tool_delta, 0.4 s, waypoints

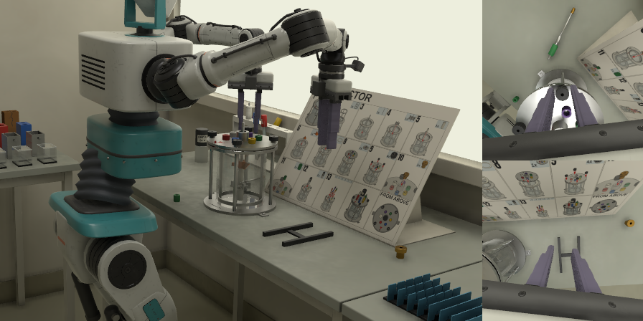R 236 376 1749, 0 100 0, 39 0 -92, 35. L 37 400 2008, 0 100 0, 100 0 3, 33. Base. Camera 607, 1 24 97, 100 -4 0

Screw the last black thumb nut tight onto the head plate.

L500500500500500501467 B500500500
